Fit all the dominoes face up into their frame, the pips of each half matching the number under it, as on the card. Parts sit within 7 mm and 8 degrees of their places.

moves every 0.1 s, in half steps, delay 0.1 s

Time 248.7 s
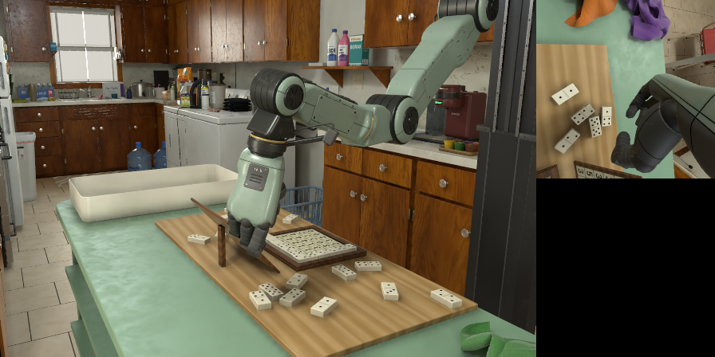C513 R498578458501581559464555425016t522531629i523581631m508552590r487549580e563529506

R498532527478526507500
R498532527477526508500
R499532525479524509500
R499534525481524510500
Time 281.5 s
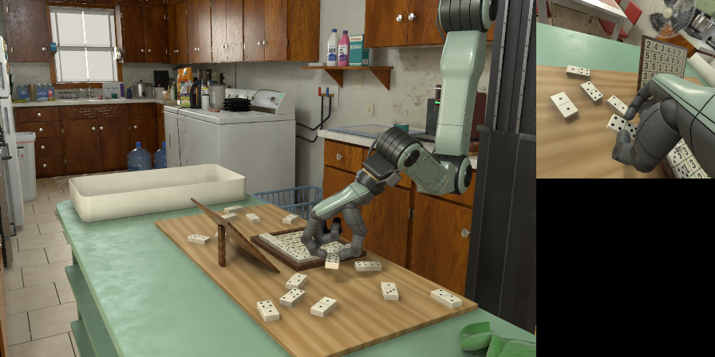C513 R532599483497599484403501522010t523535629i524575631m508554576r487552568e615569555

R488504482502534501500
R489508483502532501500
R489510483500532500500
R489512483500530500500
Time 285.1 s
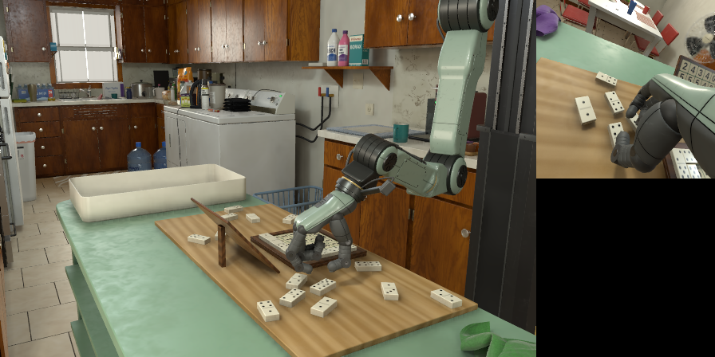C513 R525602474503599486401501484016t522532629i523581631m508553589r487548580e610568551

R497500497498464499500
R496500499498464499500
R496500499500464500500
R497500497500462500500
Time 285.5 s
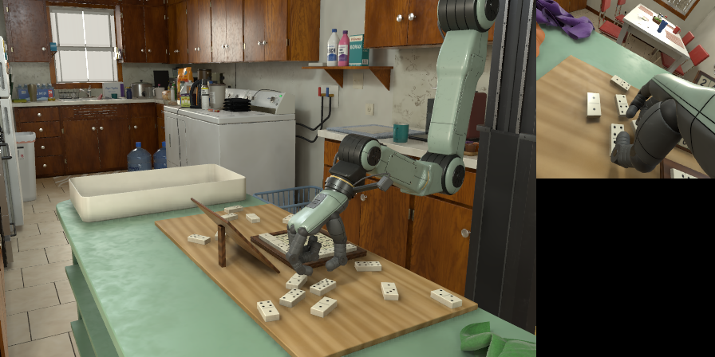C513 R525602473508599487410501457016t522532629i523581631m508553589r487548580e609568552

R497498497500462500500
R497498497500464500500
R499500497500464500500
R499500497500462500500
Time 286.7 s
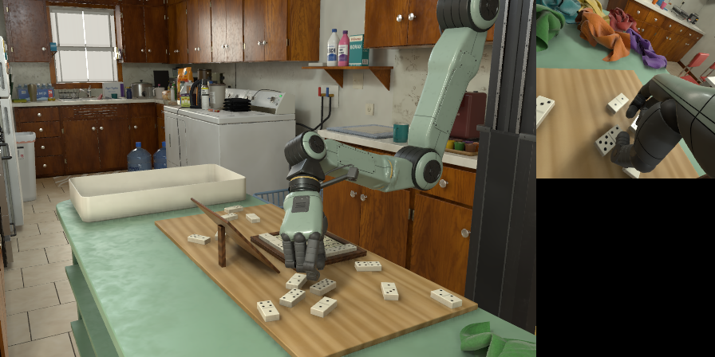C513 R523602472514599497476501403016t522532629i523581631m508553589r487548580e591564546

R500500496500464500500
R499498497500464500500
R497498497500464500500
R497500497500462500500
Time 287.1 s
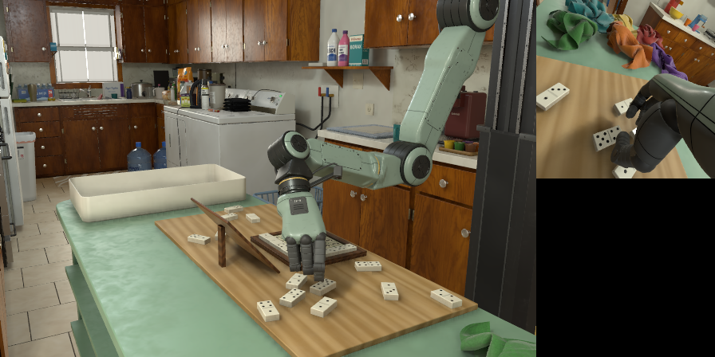C513 R523602471514599501504501400016t522532629i523581631m508553589r487548580e584560542

R500502496500462500500
R500502496501464498500
R500500496501464498500
R499498497500464500500
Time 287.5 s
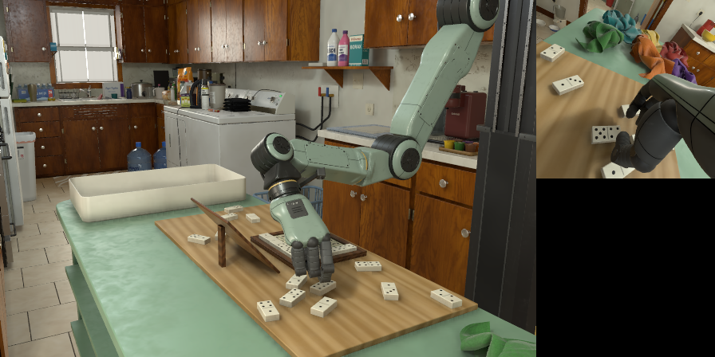C513 R523602470514599506533501405016t522532629i523581631m508553589r487548580e575555537

R501500498500464500500
R501500496500464500500
R500500496502464501500
R499500497502468501500
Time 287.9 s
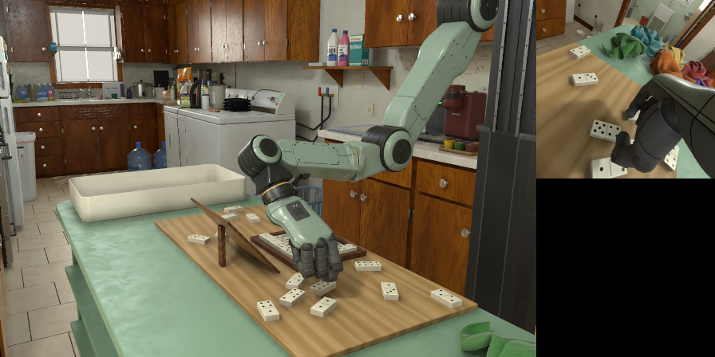C513 R523602470511599509558501418016t522532629i523581631m508553589r487548580e569549532

R501500498500474500500
R500502500500478500500
R500500500500482500500
R500500500500488500500
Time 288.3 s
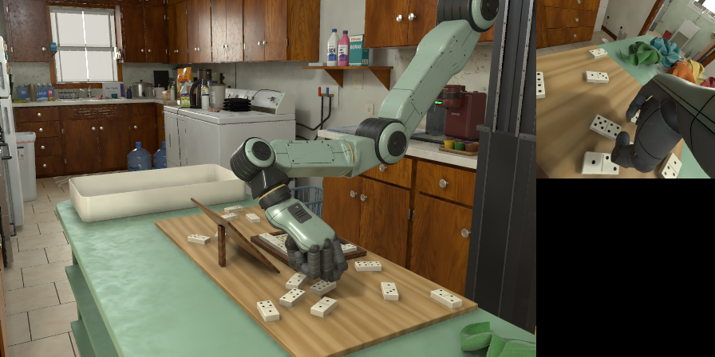C513 R523603470509599511573501432016t522532629i523581631m508553589r487548580e564544527

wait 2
R500500500500500500500
hold
R503502503
R513516516500502500500
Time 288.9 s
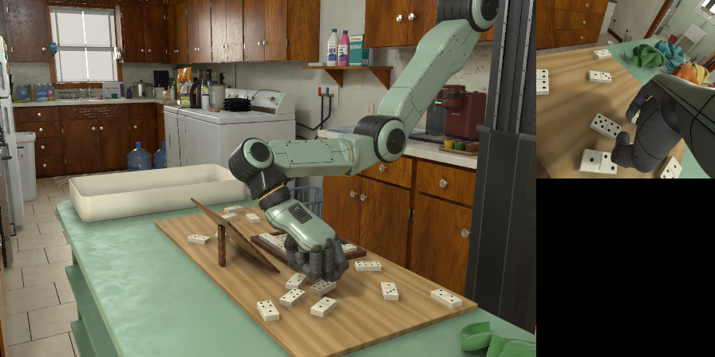C513 R523603469509599512576501435016t522532629i523581631m508553589r487548580e563542526

R522530526501504498500
R519530522
R510524513
R504514506
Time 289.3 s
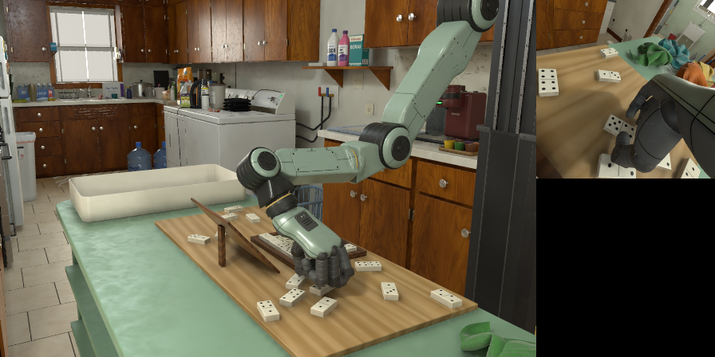C513 R527608474510599512574501433016t522532629i523581631m508553589r487548580e567547529

hold
hold
Rt500502500i500498500
Rt500505500i501494500
hold
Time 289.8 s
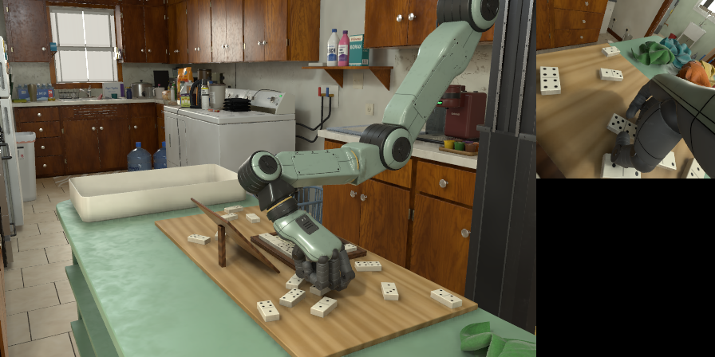C513 R527609474510599512575501433015t522532629i523580631m508553589r487548580e568547530

Ri501494500
Rt500500499i500499500
Ri500497498r500500499
Rt500502498i500496497m500500496r500500496
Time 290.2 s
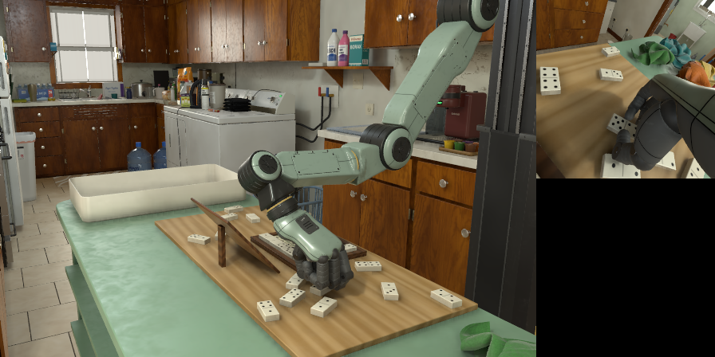C513 R527609474510599512575501433010t522535629i524575632m508553589r487548580e568547530

Ri501496498
R500498500t500504498i501495498m500500496r500500496
R500484500500502500500m500500496r500500497
R499470502500504500500m500500496r500500497
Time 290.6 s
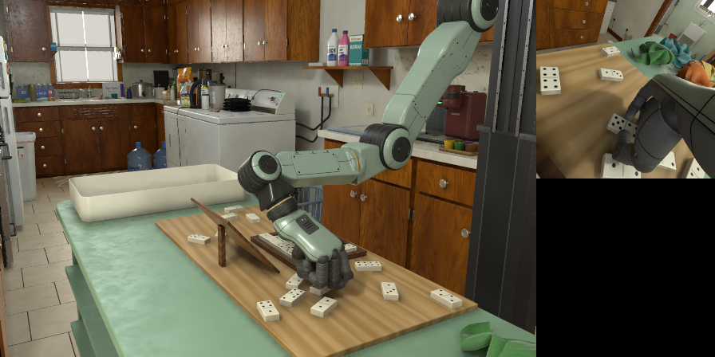C513 R527609474510599512575501433010t522535629i524575631m508553585r487549576e568547530

R498464512500510500500m500500496r500500497
R496464520500520500500m500500496r500501497
R494470528500528500500
R491478533500532500500m500500497r500501497
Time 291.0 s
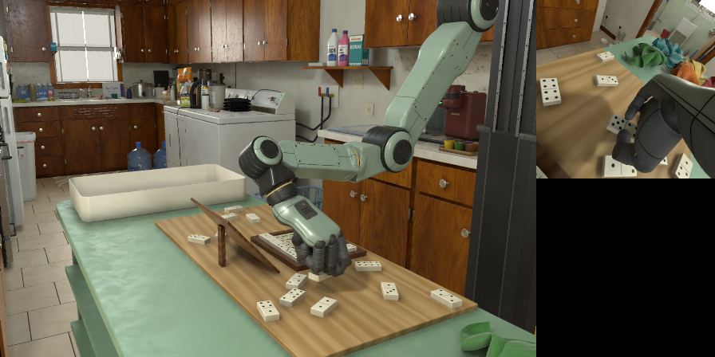C513 R526602476510599511568501427010t522535629i524575631m508553580r487549572e570550533

R491486533501536498500
R491492533501536498500m500501498r500501498
R493496536500536500500
R493498536500536500500m500501499r499502499
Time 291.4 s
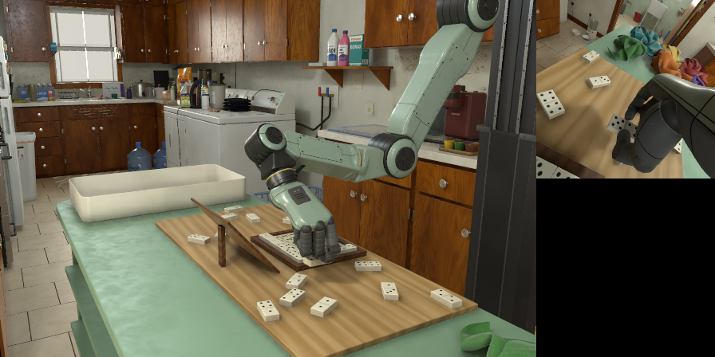C513 R524598484513599508547501411010t522535629i524575631m508553577r487550569e574555541

R493498536500536500500
R491498535500536500500
R493498536500536500500
R493498536502536501500
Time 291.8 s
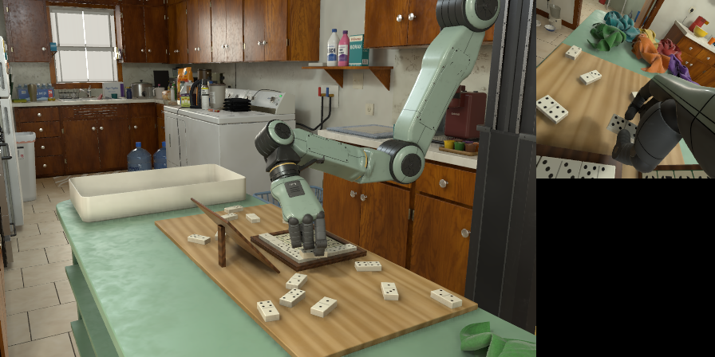C513 R523598491515599503520500402010t522535629i524575631m508554576r486552568e581560548

R493500536502536501500
R493500536500536500500
R493500536500536500500
R493500536500536500500
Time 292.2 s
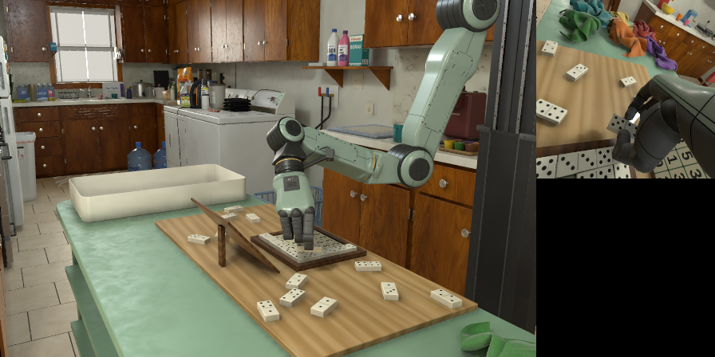C513 R521597499515599499491501400010t522535629i524575631m508554576r486552568e589564554

R493502536500536500500
R493502536502536501500
R495502535502536501500
R495502535500536500500
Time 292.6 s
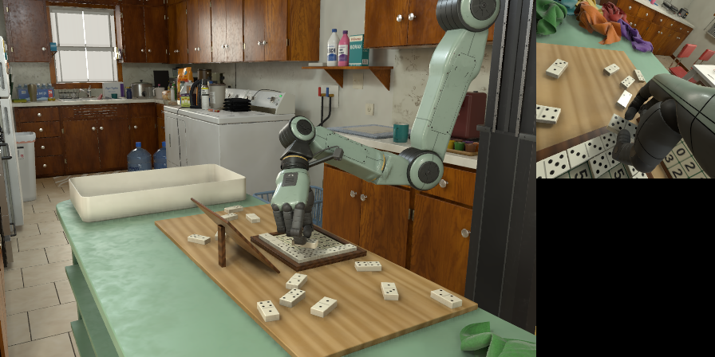C513 R519597507514599495463501407010t522535629i524575631m508554576r486552568e597567558

R493502534500536500500
R493502536502536501500
R494504536502536501500
R495506535500534500500
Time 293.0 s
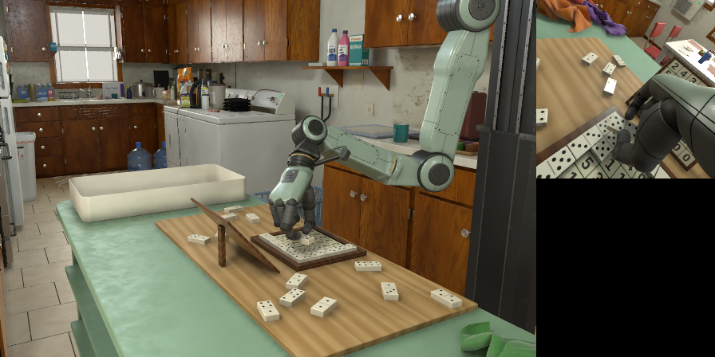C513 R518598515513599491439501421010t522535629i524575631m508554576r486552568e605568561

R494508532500532500500
R495508530502530501500
R494508526502526501500
R498510521502522501500
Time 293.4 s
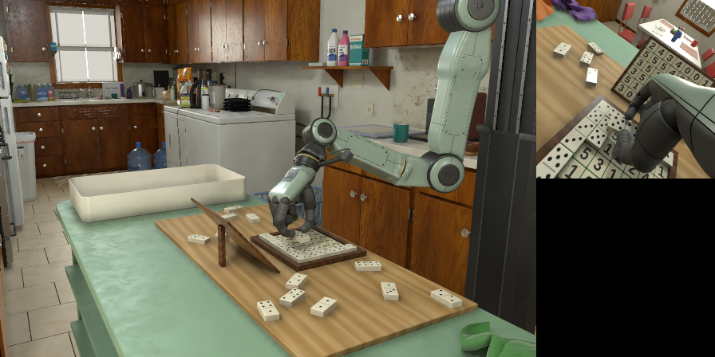C513 R516599522510599488421501439010t522535629i524575631m508554576r486552568e612569562

R498510516502516501500
R498510510500512500500
R500506506
hold
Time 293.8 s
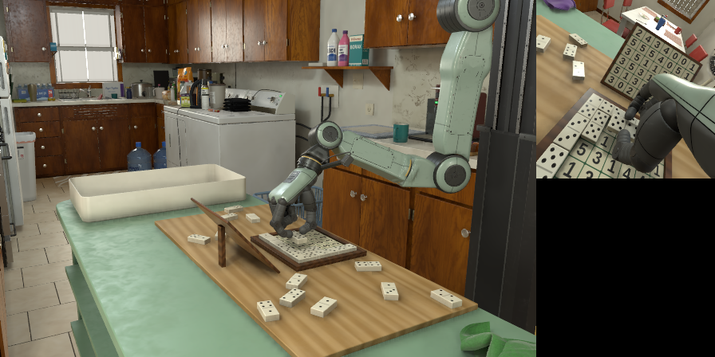C513 R516602526509599487413501451010t522535629i524575631m508554576r486552568e616569563

hold
hold
R497502497496502499500
R495506496493502495500
R498512499495500496500
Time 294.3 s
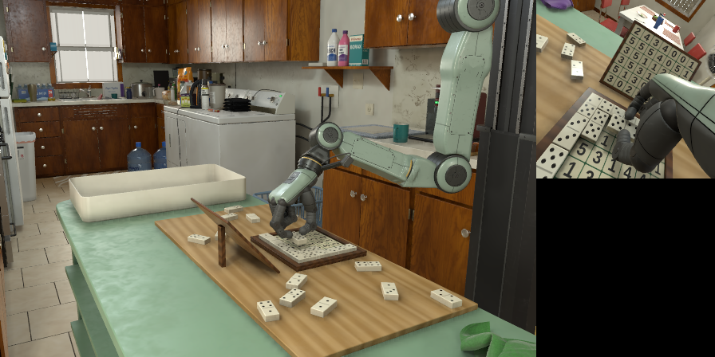C513 R515602526509599486413501452010t522535629i524575631m508554576r486552568e616569563

R500518500
R500514494
R499510491
R498508493
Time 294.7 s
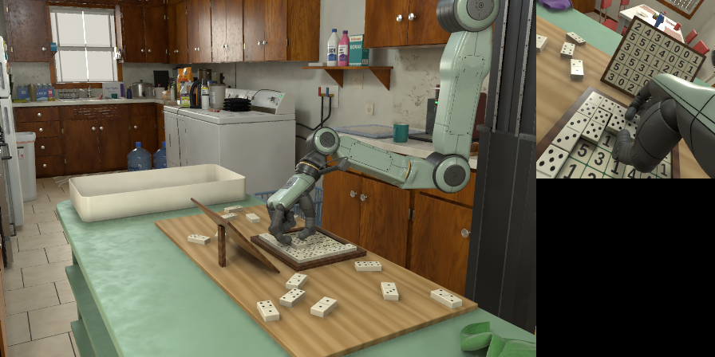C513 R515605525511598484413502451010t522535629i524575631m508554576r486552568e616569563

R499506497
hold
Rt500503499i500496499
R501498498t500501500i500499500
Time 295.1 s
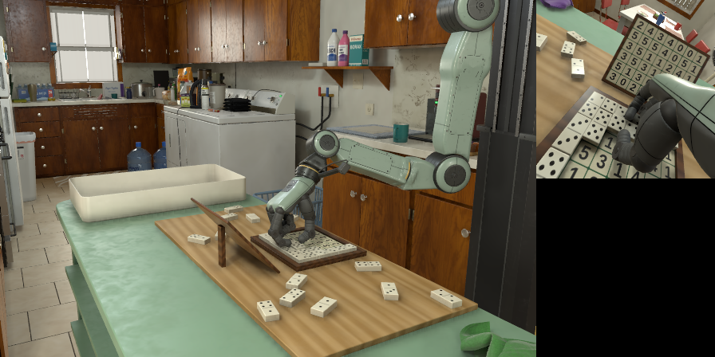C513 R515606524511598484413502451010t522535629i524575631m508554576r486552568e616569563

R501496498t500499500i500501500
R500488500
R500484500t500498500i500502500
R500490500t500496500i499505500m500499505r500498505
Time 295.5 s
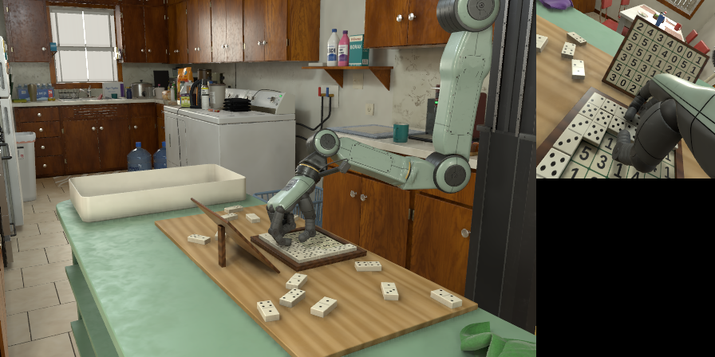C513 R515605524511598484413502452011t522534629i524576631m508554576r486552568e616569563

R500496500t500497500m500498509r501497508
Rt500499500m500498509r501497508
Rm500500507r500499506
R499500502m500500505r500500504
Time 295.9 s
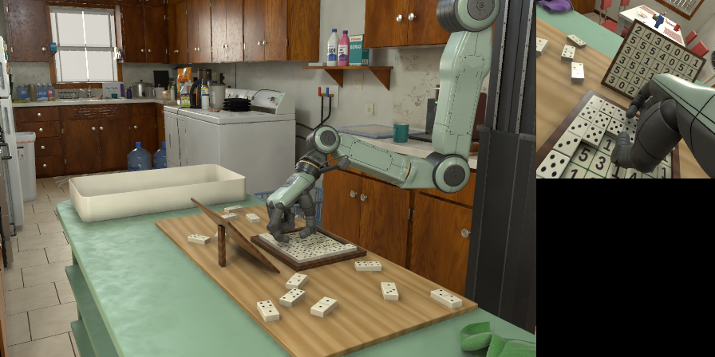C513 R515604524511598484413502452016t522531629i523581631m508552584r487549575e615569563

R496494509500504500500r500500503
R492488521500510500500
R487488534500516500500
R482490547500520500500
